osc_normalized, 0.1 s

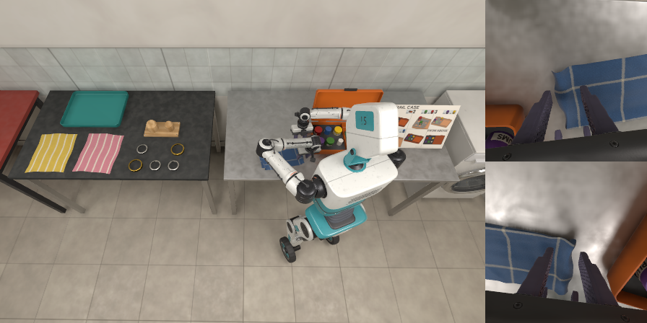R 466 -1 48, -20 7 -98, -19 -98 -3, 43. L 376 17 47, 21 -1 -98, 20 98 3, 48. Base. Camera -288 673 1530, 45 -17 -87, -36 -93 -1

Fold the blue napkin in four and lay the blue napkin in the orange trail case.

[0.001, -0.005, -0.056, 0.006, -0.004, 0.005, 0.32, 0.001, -0.005, -0.055, 0.001, 0.004, 0.003, 0.25, 0.000, 0.000, 0.000]
